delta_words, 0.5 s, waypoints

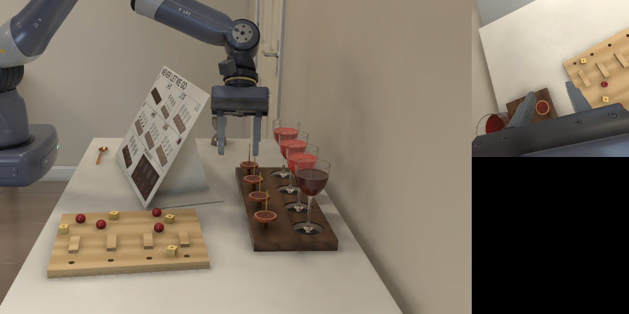R 15 325 1054, -1 87 -50, -100 1 3, 55. Base. Camera 1348, 1 31 95, 100 -3 0

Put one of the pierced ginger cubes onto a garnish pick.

R left 121 down 142 near 73 cw 12 B500500500
